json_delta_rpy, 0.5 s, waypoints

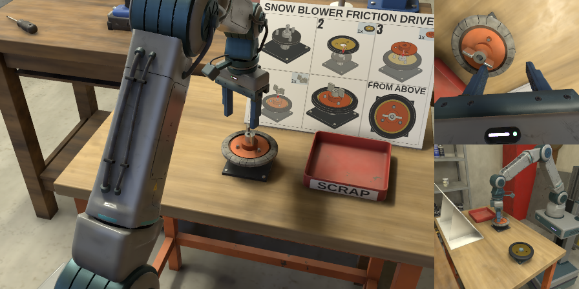R 599 67 101, -1 0 -100, 24 97 0, 64. Camera -224 -337 718, 69 39 -60, 48 -88 -2

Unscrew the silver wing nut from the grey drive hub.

{"arm": {"position": {"x": -43.1, "y": 16.4, "z": 0.0}, "rotation": {"roll": 0.2, "pitch": -0.4, "yaw": 0.2}}}
